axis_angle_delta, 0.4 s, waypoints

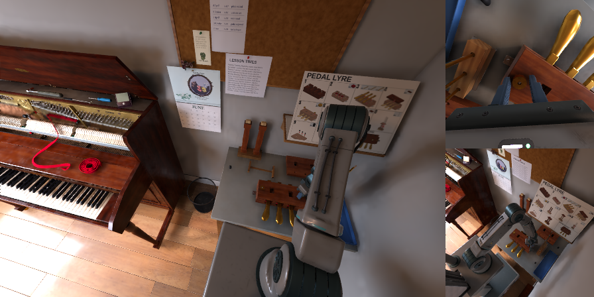R 476 -141 92, -1 0 -100, -66 75 1, 34. Base. Camera -2 172 920, 62 18 -76, 28 -96 0

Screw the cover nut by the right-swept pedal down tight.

position: 0.0 0.0 0.0; rotation: 0.01 -0.01 1.00 30.1; gripper: 1.8
